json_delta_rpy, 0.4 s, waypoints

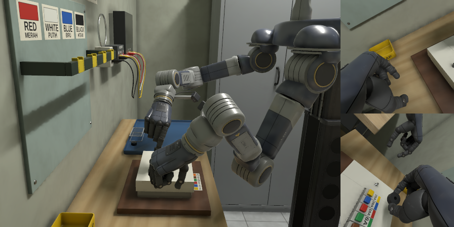R 490 164 152, 17 16 -97, 3 99 17, 8, tips 15 32 124, 16 65 125, 6 45 64, -10 42 56, -22 41 51. L 463 351 133, -1 -26 -97, -100 2 0, 21, tips 15 -21 124, 15 -72 125, 6 -44 74, -10 -40 66, -21 -39 60. Base. Camera 468 980 483, -1 -96 -26, -100 1 2

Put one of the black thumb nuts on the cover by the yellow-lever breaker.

{"right": {"position": {"x": -19.3, "y": 52.5, "z": -20.6}, "rotation": {"roll": -8.9, "pitch": 9.7, "yaw": -1.1}, "grip": 0.00, "thumb": {"thumb_x": 1.1, "thumb_y": 14.9, "thumb_z": -4.7}, "index": {"index_x": 1.4, "index_y": -15.1, "index_z": -4.3}, "middle": {"middle_x": 0.0, "middle_y": 0.0, "middle_z": -0.1}, "ring": {"ring_x": -0.2, "ring_y": -0.4, "ring_z": 0.3}, "little": {"little_x": 0.3, "little_y": 0.0, "little_z": -0.1}}, "left": {"position": {"x": -0.3, "y": 0.7, "z": -0.1}, "rotation": {"roll": -0.1, "pitch": 0.1, "yaw": 0.1}, "grip": 0.23, "thumb": {"thumb_x": 0.1, "thumb_y": 0.2, "thumb_z": 0.0}, "index": {"index_x": -0.9, "index_y": 0.1, "index_z": 0.0}, "middle": {"middle_x": 0.0, "middle_y": -0.1, "middle_z": 0.0}, "ring": {"ring_x": -0.1, "ring_y": 0.0, "ring_z": -0.1}, "little": {"little_x": 0.9, "little_y": 0.0, "little_z": 0.2}}}
